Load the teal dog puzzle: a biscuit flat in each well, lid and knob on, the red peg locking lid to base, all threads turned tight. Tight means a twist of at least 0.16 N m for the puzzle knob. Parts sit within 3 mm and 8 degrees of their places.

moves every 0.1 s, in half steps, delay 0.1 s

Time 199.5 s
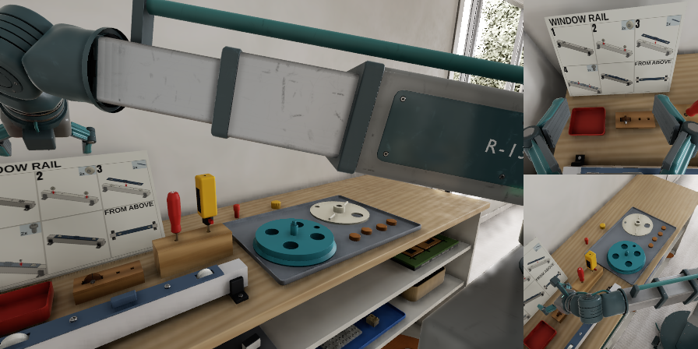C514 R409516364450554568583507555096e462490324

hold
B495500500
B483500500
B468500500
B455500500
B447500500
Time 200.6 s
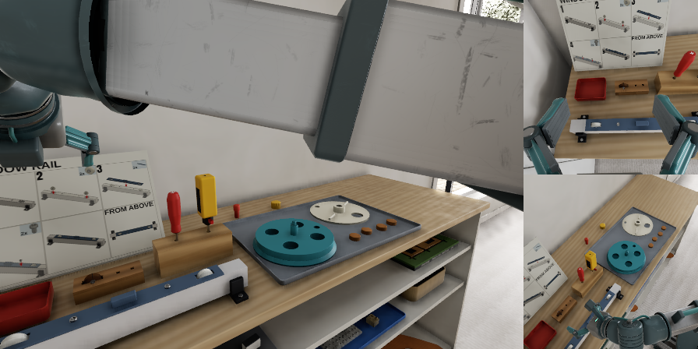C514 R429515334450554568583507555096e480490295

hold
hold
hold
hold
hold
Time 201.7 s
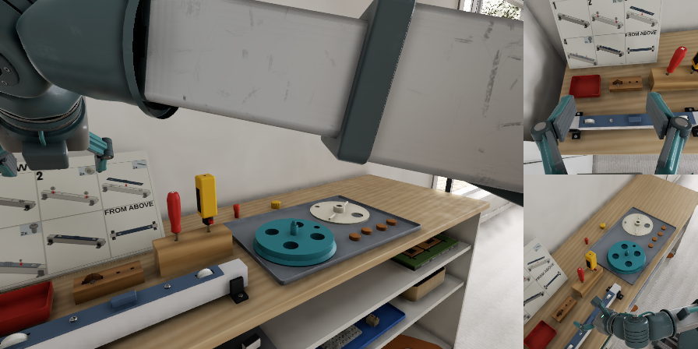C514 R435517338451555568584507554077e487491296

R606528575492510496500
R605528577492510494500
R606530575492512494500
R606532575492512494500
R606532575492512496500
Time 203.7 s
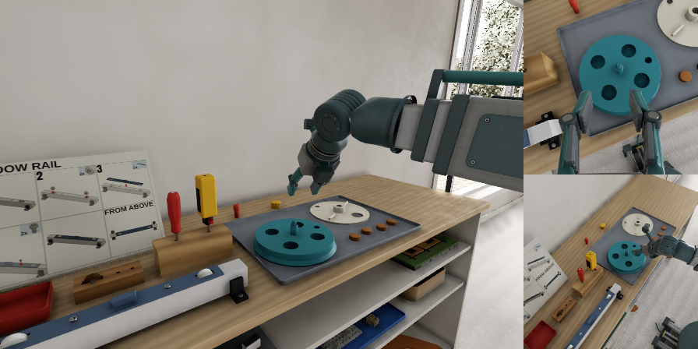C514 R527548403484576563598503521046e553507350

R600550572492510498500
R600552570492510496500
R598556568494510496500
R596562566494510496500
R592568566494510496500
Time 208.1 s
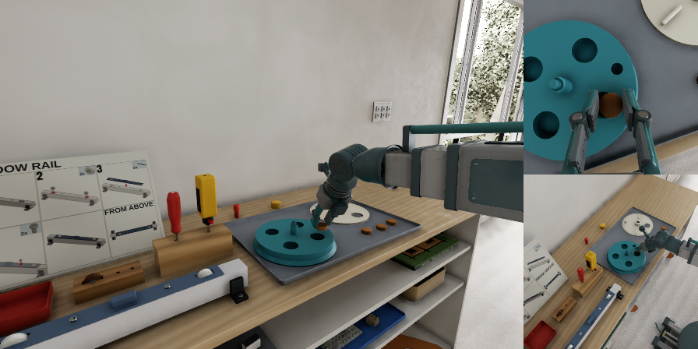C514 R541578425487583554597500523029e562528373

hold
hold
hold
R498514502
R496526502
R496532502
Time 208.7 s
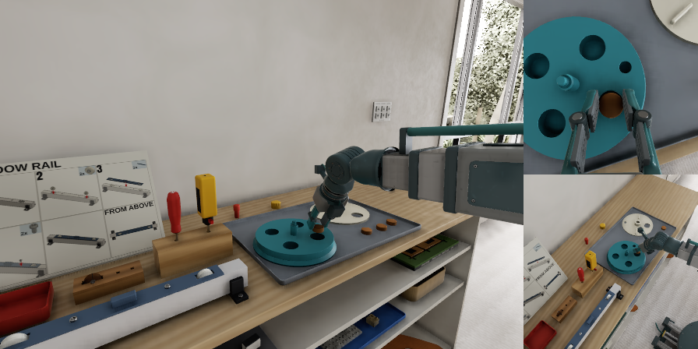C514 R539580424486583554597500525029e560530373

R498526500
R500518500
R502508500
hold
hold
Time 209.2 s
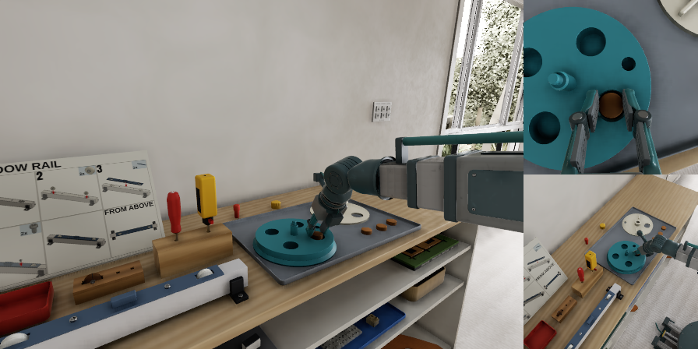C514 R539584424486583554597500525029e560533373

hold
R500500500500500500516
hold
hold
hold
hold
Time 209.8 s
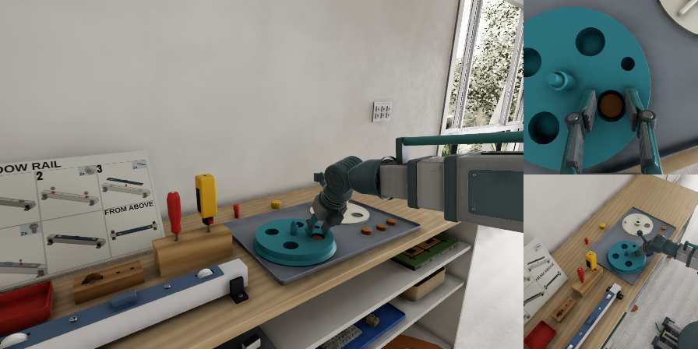C514 R539584424486583554597500525042e560533373

hold
R500498500
R510490505500502500500
R523480509500504500500
R549478521500510500500
R572480533500514500500
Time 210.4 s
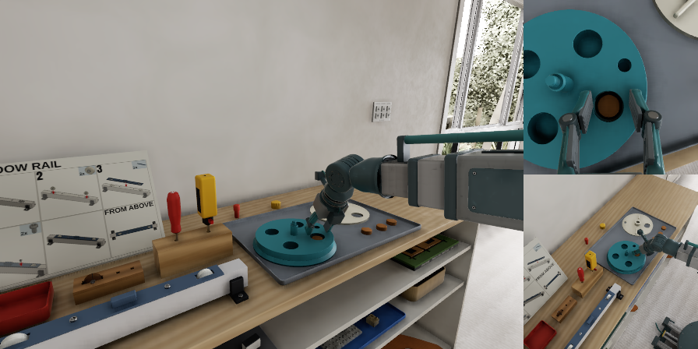C514 R540583425487583554597500524045e561532373

R594488542500518498500
R603492547500520498500
R609498547500522500500
R609502549500522500500
R607506547500522500500
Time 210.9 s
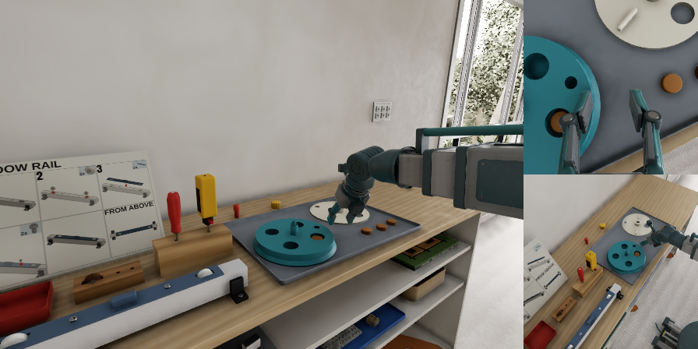C514 R560580434494583555599500511045e574530380

R599510544502520498500
R580516535502516498500
R557518526502510498500
R531514514500506500500
hold
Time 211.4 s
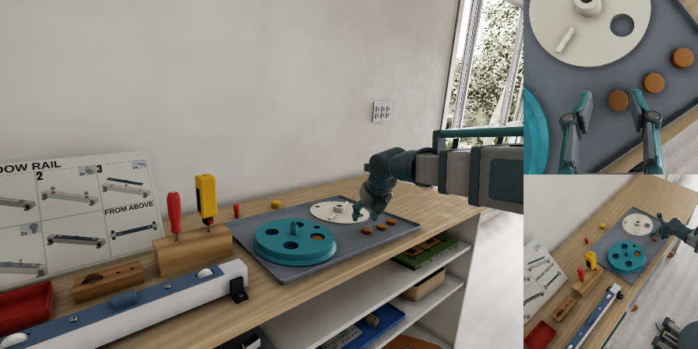C514 R580582442501583556600500498045e586532387

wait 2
R500500500
hold
R500510500
R500528500
R500538500
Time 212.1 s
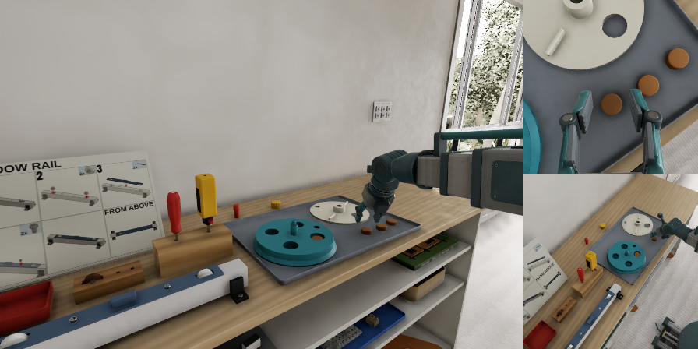C514 R581584443502583556600500497045e587533388

R500538500
R502526500
R500514500
hold
hold
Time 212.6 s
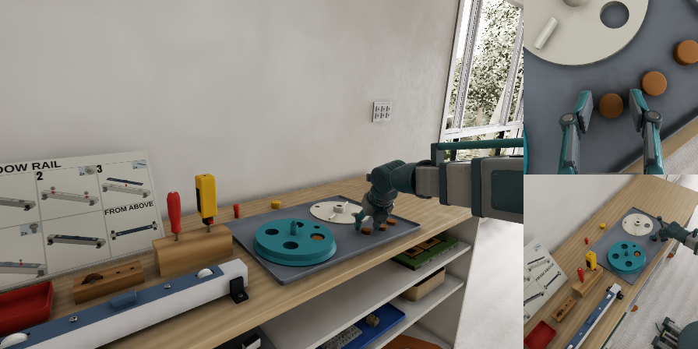C514 R581590443502583556600500497045e588538388

hold
R500500500500500500482
hold
hold
hold
hold
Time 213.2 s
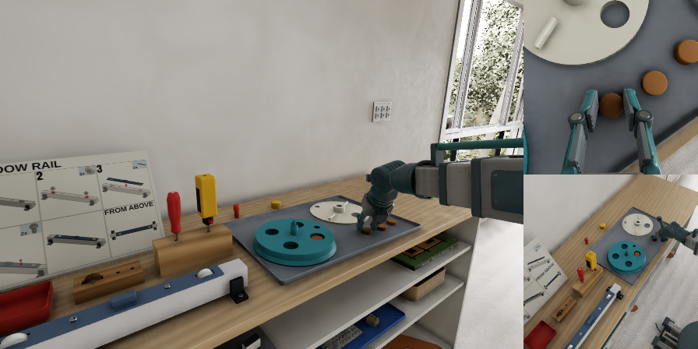C514 R581590443502583556600500497030e587539388

hold
R500496500
R494480496500498500497
R483460491500496498500
R455450477500490498500
R428448465500486500500
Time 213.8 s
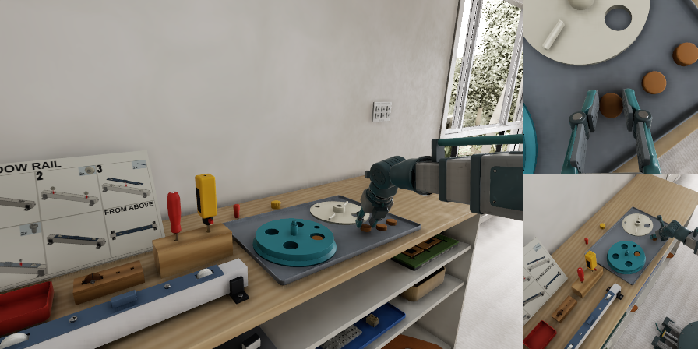C514 R580586442501583556600500498029e587536387

R407458454500482500500
R395468449500480500500
R391478447500478500500
R389484447500476502500
R389488445500476502500
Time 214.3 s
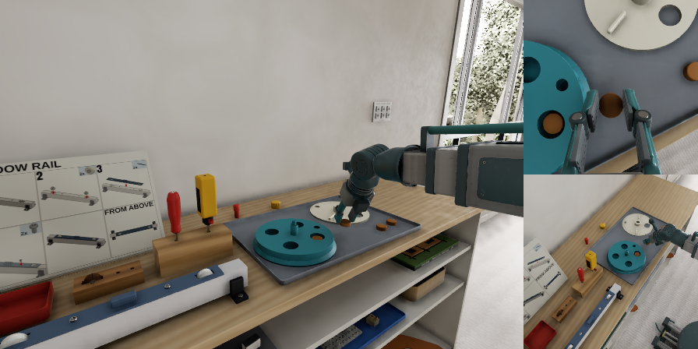C514 R558578432494583555599499512029e574529379

R389492445500476502500
R389496445500476500500
R389500445500478500500
R391504447500478500500
R395508449500482502500
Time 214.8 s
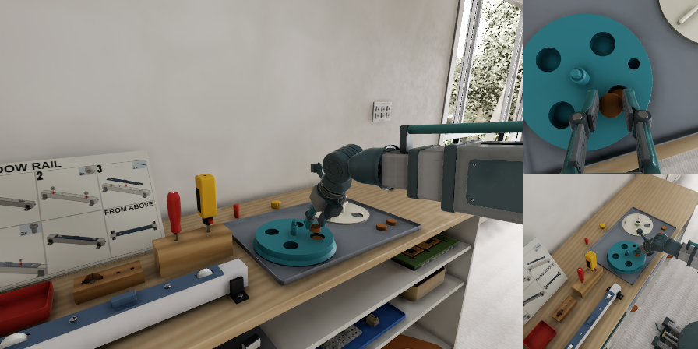C514 R534577420484583554596499529029e559528370

R414512459500484502500
R438516468
R465512482498494500500
hold
hold
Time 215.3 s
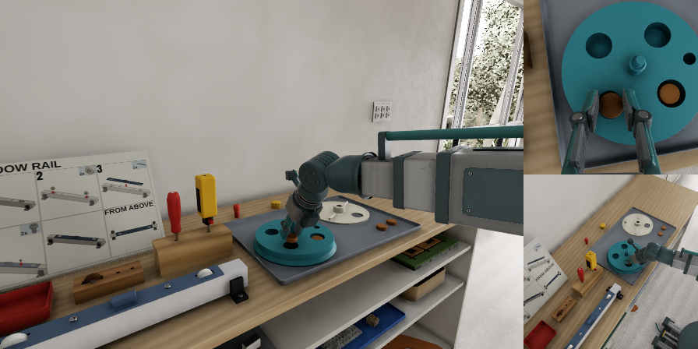C514 R519579412480583552593499538029e547530364

R500500500
hold
R500502500
R500512500
R500522502
R500526502
R500522500
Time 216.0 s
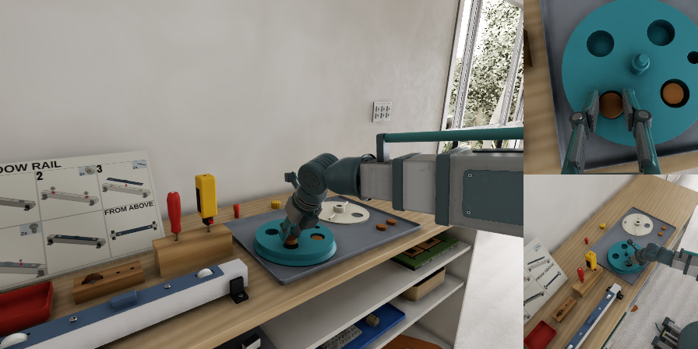C514 R519582412479583551592500538029e547532365

R500514500
hold
hold
R500500500
hold
R500500500500500500516
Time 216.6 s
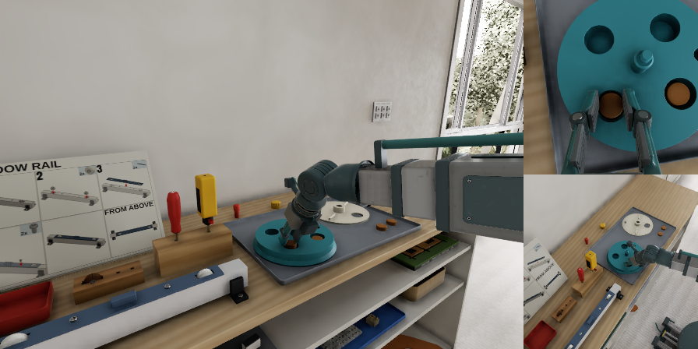C514 R519584412479583551592500538029e547533365

hold
hold
hold
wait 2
R502498500
R514490505
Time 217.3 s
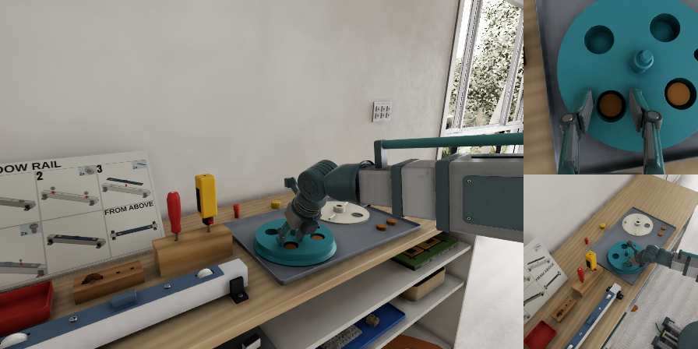C514 R519584412479583551592500538045e547533365

R529482514500504502500
R558480528500510500500
R584484541500514500500
R603490549498518500500
R613492553498520500500
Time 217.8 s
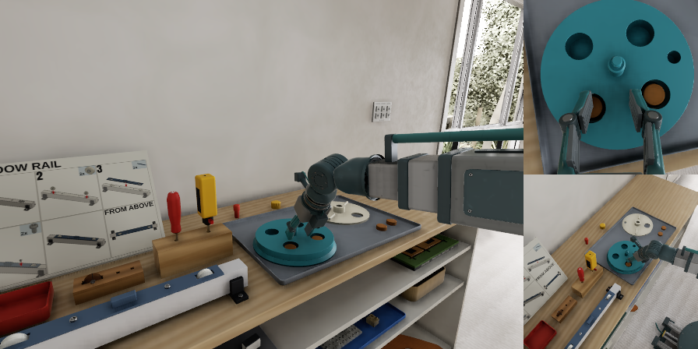C514 R527581417481583552594500534045e553531367

R615494553498524500500
R615496555500524498500
R615498555500526498500
R615500555502526498500
R615500555502526498500
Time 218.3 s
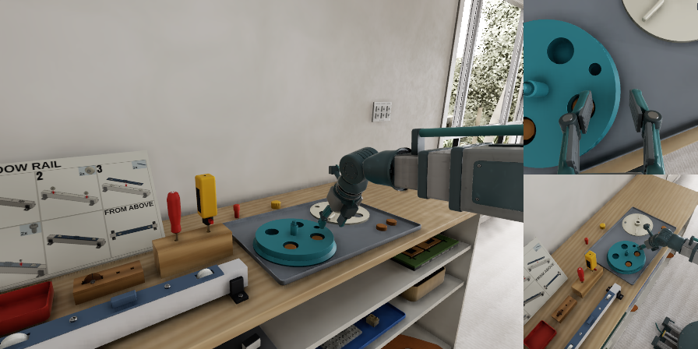C514 R552580428490584553598500518045e569530376

R615502555502524498500
R615502555502524500500
R613504553502524500500
R611508553502522500500
R605510551502520498500
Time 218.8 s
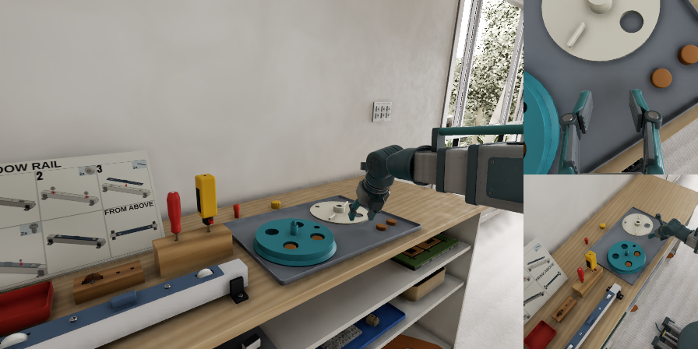C514 R578580441500583555600500499045e585530386

R588514542502516498500
R566516530502512498500
R537512516
R516506507
hold
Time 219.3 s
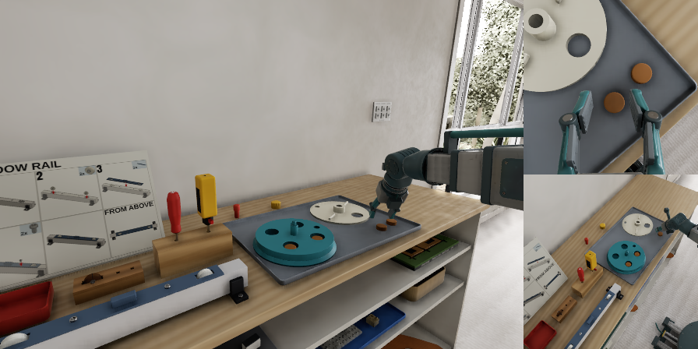C514 R595583449507583556599500488045e596533393

hold
R500518500
R502534500
R502540500
R500534500
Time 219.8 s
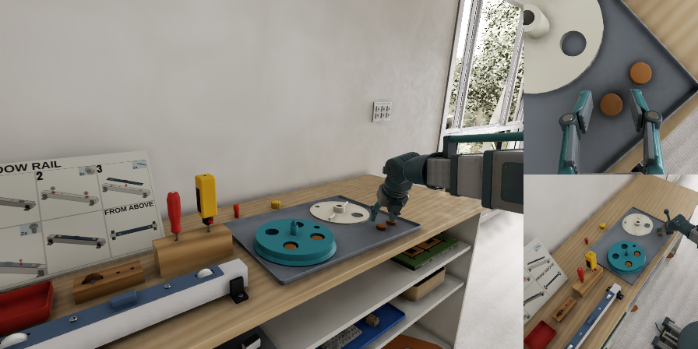C514 R596587449507583556599500488045e597535393

R500522500
hold
R500502500
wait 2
R500500500500500500482
hold
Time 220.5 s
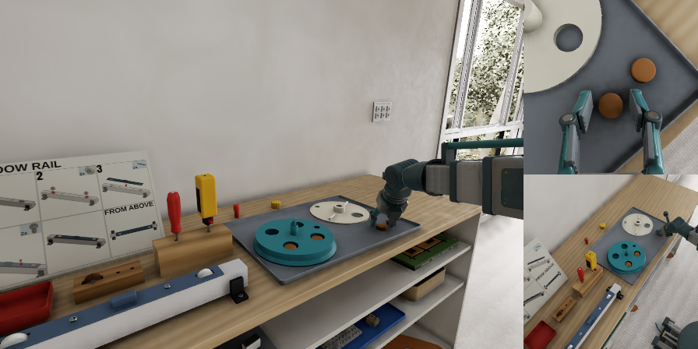C514 R596590449507582556599500488045e597539393

hold
hold
hold
hold
R498486500500500500496
R494462500500498500500
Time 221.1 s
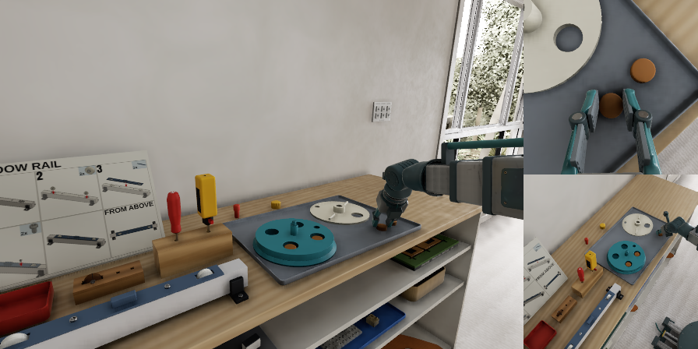C514 R596590449507582556599500488030e597539393

R476438495500494500500
R450420491500488500500
R421418485500484500500
R397428482502482500500
R385444479502482502500
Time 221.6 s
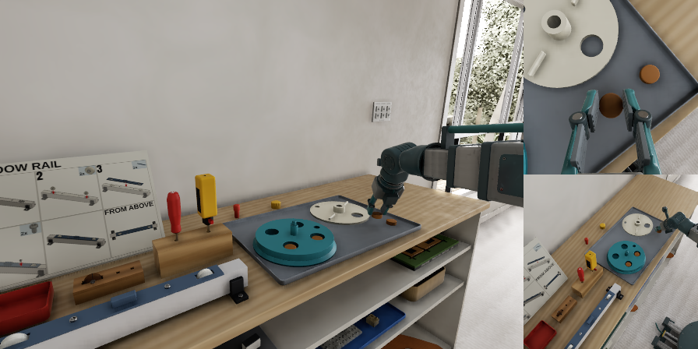C514 R589578448504583556600500493029e592528392

R377456476500480502500
R373468476500480502500
R371476476500480500500
R369484476500478500500
R369490476500478500500
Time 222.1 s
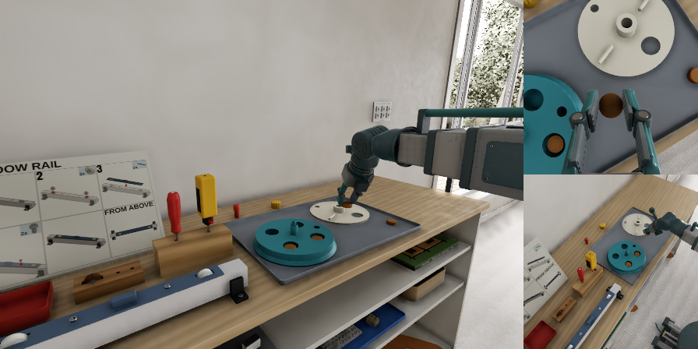C514 R559567442495582557600500509029e570520387

R369496476500478502500
R369502474500480502500
R369510474500480502500
R369518474500480500500
R373528476500480500500
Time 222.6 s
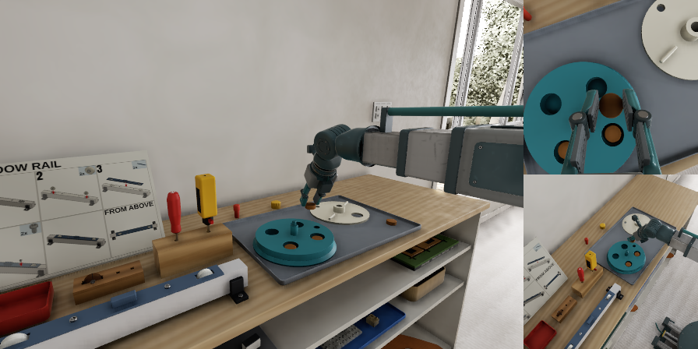C514 R533567437487582555597500523029e554520385

R379540478500482500500
R401550482498484502500
R431554486498488502500
R462544492
R484528495500496500500
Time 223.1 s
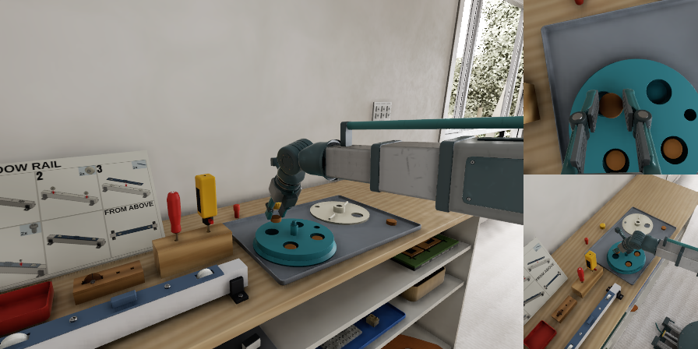C514 R509576433480582553594500535029e536527383

hold
R500502500
hold
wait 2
R500512500
R500522500
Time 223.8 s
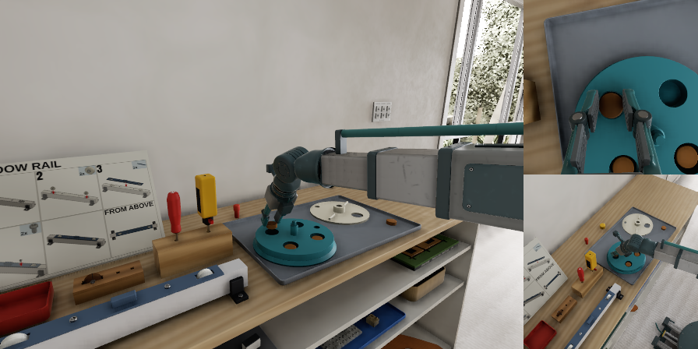C514 R507579432479582553593500537029e535530383

R500528500
R500524500
hold
hold
hold
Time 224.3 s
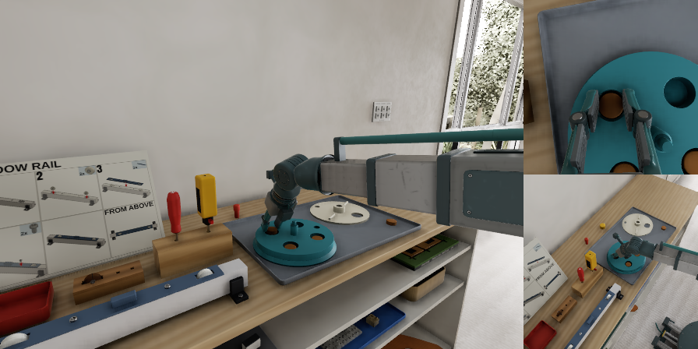C514 R507584432479582553593500537029e535534383

hold
R500500500500500500516
hold
hold
hold
hold
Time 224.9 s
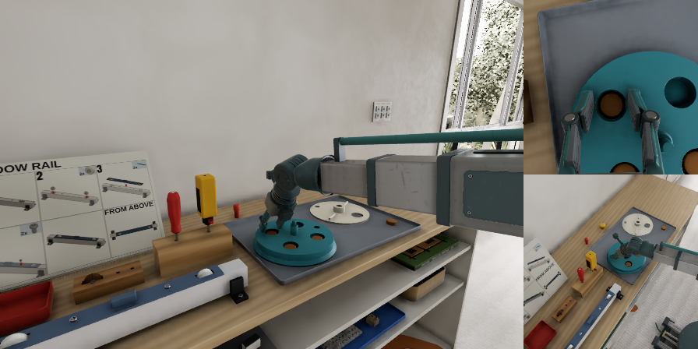C514 R507584432479582553593500537045e535534383

hold
R508492502500502500500
R524476507500504500500
R553464513498508500500
R587464522498512500500
R614470529498516500500
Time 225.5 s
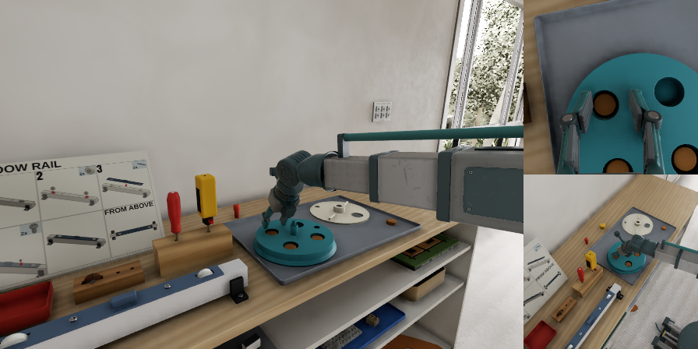C514 R510581433480582553594500535045e537531384

R628480534498520500500
R632484534498522498500
R632490534498522498500
R632492534498524498500
R634496536500524500500
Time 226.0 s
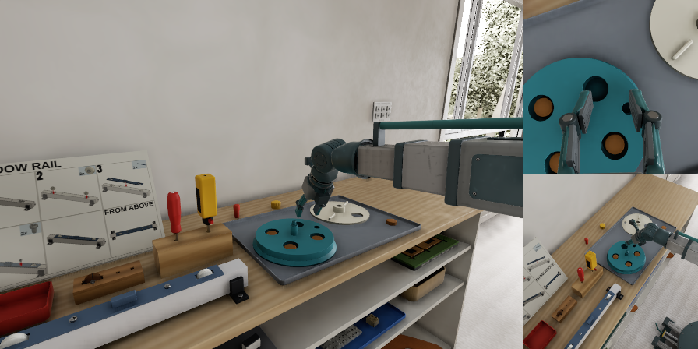C514 R537576440488584554598500521045e557527388

R634498535500524500500
R634500534500524498500
R634502534500526498500
R634504534502526498500
R634508534502524498500
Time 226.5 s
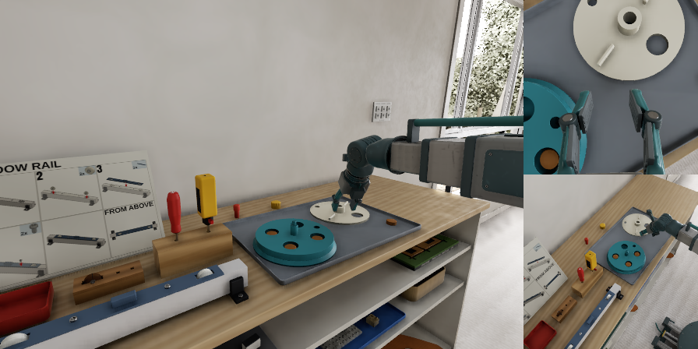C514 R567575448498584554600500503045e577526394

R632510534502522498500
R630516534502522498500
R628520534504520500500
R612528529504518500500
R587534521502514498500
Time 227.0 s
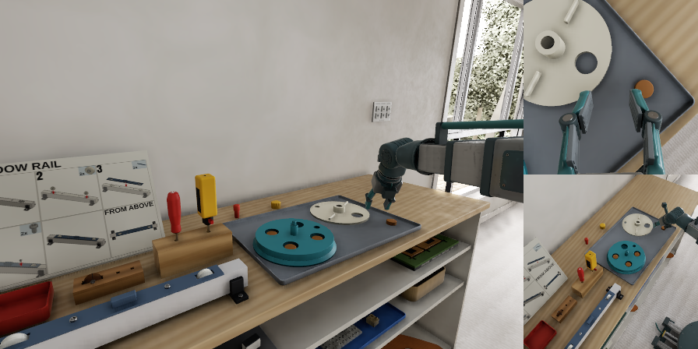C514 R596578456508583555599500486045e597529400

R553530513
R526518508
hold
R502502500
hold
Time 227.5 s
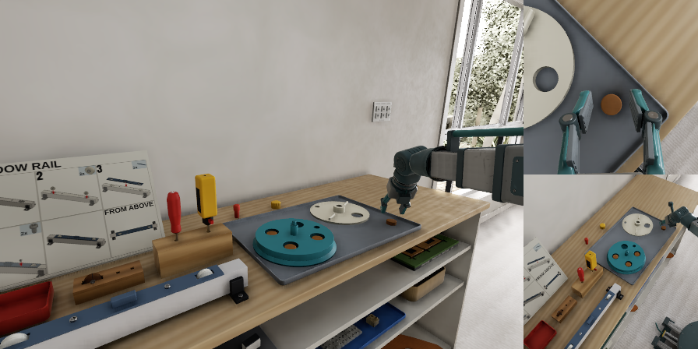C514 R608583459512582556598500480045e605533403

hold
R500518500
R498534500
R498540500
R500532500
R500520500
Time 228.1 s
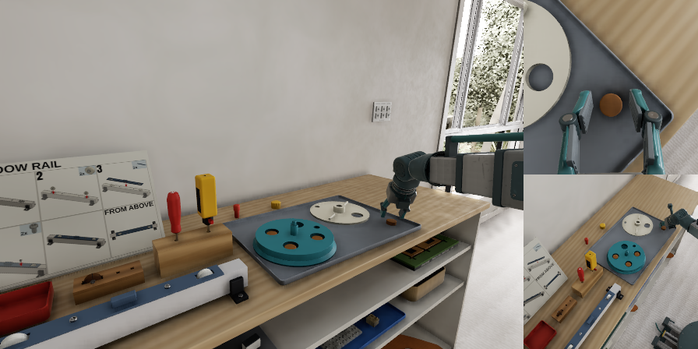C514 R608588459512582556598499480045e605537403

hold
hold
hold
R500500500500500502482
hold
hold
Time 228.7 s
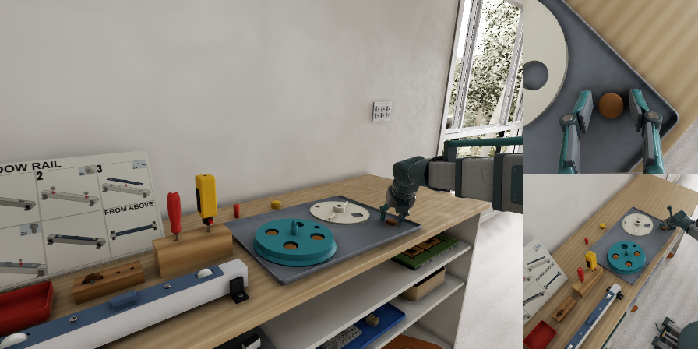C514 R608590459511582556598500480045e605539403

hold
hold
hold
R498496500
R492480498500498500497
R478462495500496500500
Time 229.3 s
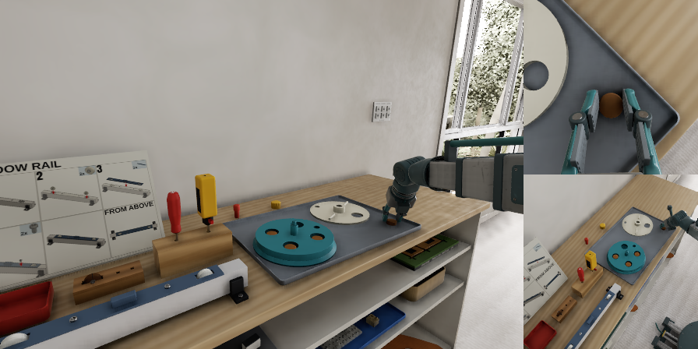C514 R608590459511582556598500480029e605539403

R448450491500492500500
R417452485500488500500
R393460481500484500500
R383470479500482500500
R379476478502480500500
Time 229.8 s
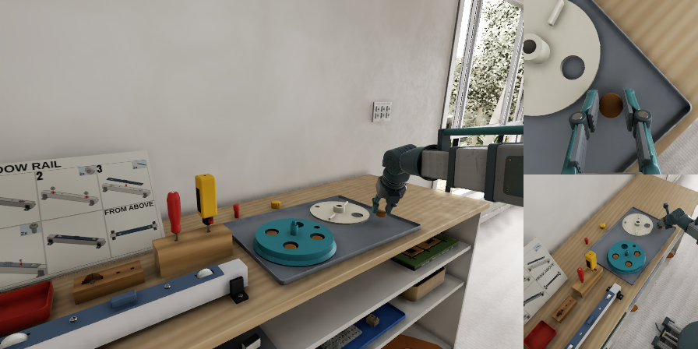C514 R596581457507582556599500487029e596532400

R377482478502478500500
R377488478500478500500
R377492478500478500500
R377494478500478500500
R375496478500478502500
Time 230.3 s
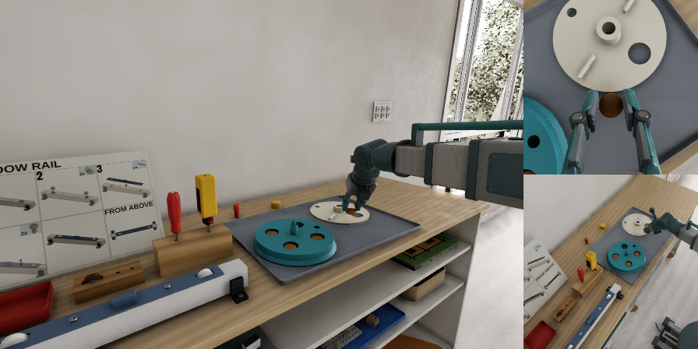C514 R569577452499582557600500502029e578529396

R375498478500478502500
R377500478500480502500
R379504478500480500500
R385506479500482500500
R405512482500486500500
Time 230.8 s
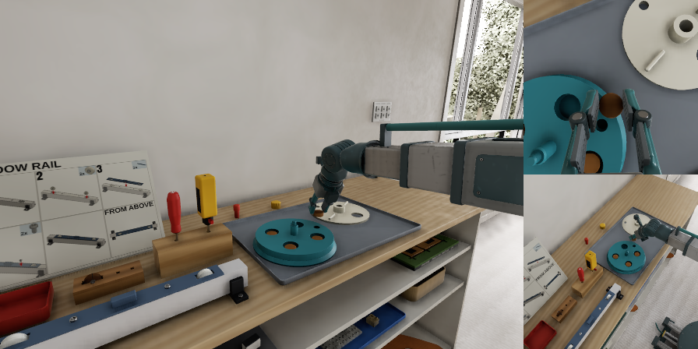C514 R541577447490582556598500518029e559528393

R431514488500490502500
R460512492
hold
hold
R500500500
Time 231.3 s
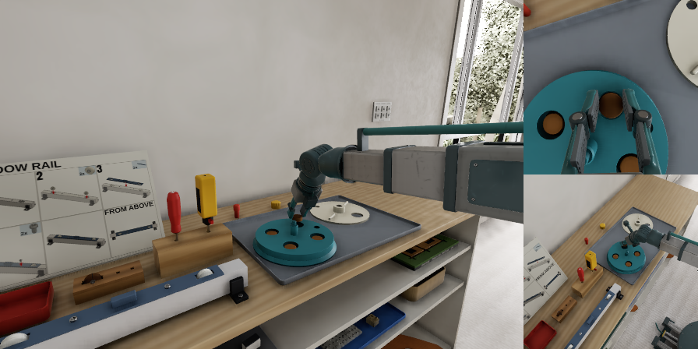C514 R527579444486582556597500525029e549530392

hold
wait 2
R500512500
R500522500
R500528500
R500524500
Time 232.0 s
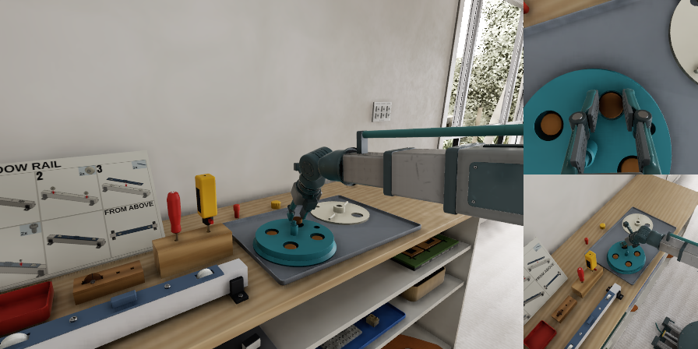C514 R527582444486582555597500525029e549532392

hold
R500506500
hold
hold
R500500500500500500528
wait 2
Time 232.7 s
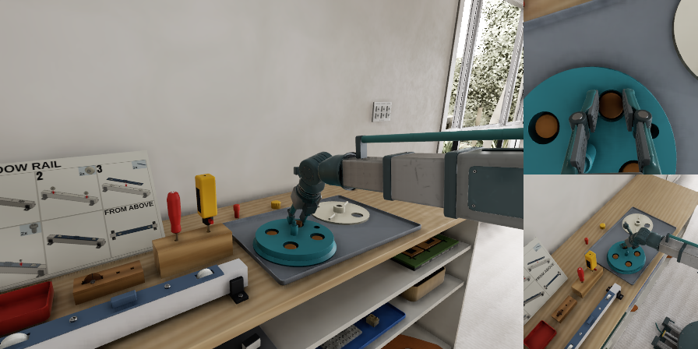C514 R527584444485582555597500525029e549534392

hold
hold
hold
hold
hold
R506494506496504504500
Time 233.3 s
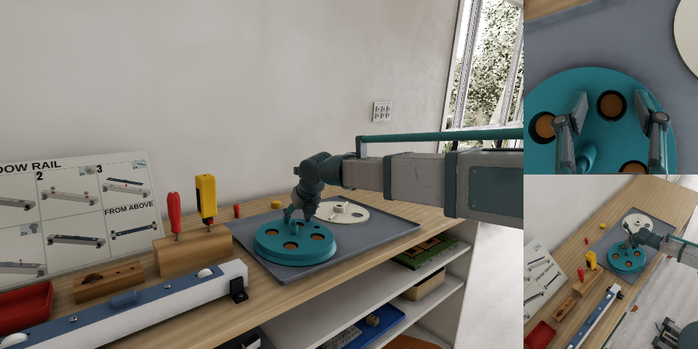C514 R527584444485582555597500525057e549534392

R515480515491514513500
R534472532482530527500
R555472550473548542500
R570480563463562554500
R574488567456570557500
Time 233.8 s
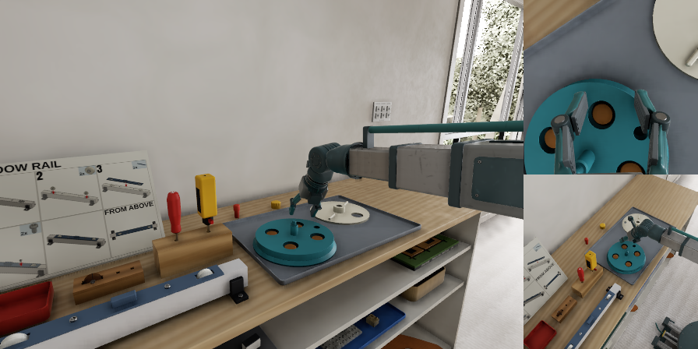C514 R535580452479586547597524498057e558529403

R572490567452574557500
R568494562450576555500
R568498562449576551500
R568500560445576547500
R568502562443576543500
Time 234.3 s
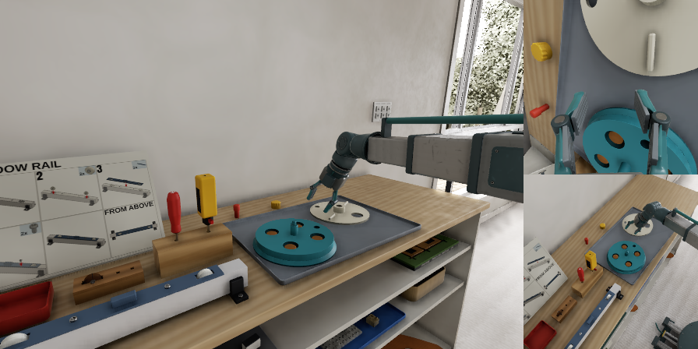C514 R551578466465589529561546435057e578526425

R568502562439576540500
R572506565437574538500
R574510567436572534500
R570518563442564528500
R557524552451552521500
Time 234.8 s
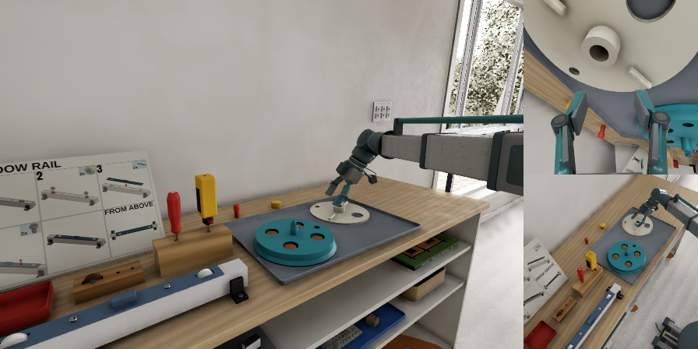C514 R565579479452587513509519402057e594528444

R538522534467536512500
R519514517482518505500
hold
hold
R500500500
